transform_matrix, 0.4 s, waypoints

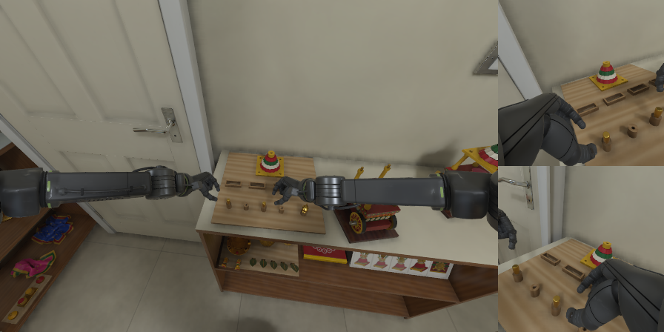R 519 -86 78, -6 50 -87, 99 11 0, 14, tips 13 21 104, 13 59 105, 6 37 62, -8 34 55, -18 33 50. L 533 107 83, -6 -50 -87, -99 11 1, 15, tips 13 -18 104, 13 -56 105, 5 -36 62, -8 -33 55, -18 -33 50. Base. Head 0 45. Camera 136 0 608, 70 0 -71, 0 -100 0
right matrix: -0.090 0.994 -0.056 0.519 0.861 0.106 0.497 -0.086 0.500 -0.003 -0.866 0.078; gripper: 0.014; thumb: 0.013 0.021 0.104; index: 0.013 0.059 0.105; middle: 0.006 0.037 0.062; ring: -0.008 0.034 0.055; little: -0.018 0.033 0.050
left matrix: -0.093 -0.994 -0.061 0.533 -0.861 0.111 -0.496 0.107 0.500 0.007 -0.866 0.083; gripper: 0.015; thumb: 0.013 -0.018 0.104; index: 0.013 -0.056 0.105; middle: 0.005 -0.036 0.062; ring: -0.008 -0.033 0.055; little: -0.018 -0.033 0.050
base: 0.000 0.000 0.000
head: 0.001 0.787

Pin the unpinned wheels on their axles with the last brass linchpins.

right matrix: -0.090 0.994 -0.054 0.519 0.861 0.105 0.497 -0.085 0.500 -0.002 -0.866 0.078; gripper: 0.015; thumb: 0.013 0.020 0.104; index: 0.012 0.058 0.105; middle: 0.005 0.037 0.062; little: -0.017 0.033 0.050
left matrix: -0.092 -0.994 -0.057 0.533 -0.862 0.108 -0.495 0.104 0.498 0.004 -0.867 0.079; thumb: 0.012 -0.019 0.104; index: 0.012 -0.058 0.105; middle: 0.005 -0.037 0.062; ring: -0.008 -0.033 0.056; little: -0.018 -0.032 0.050
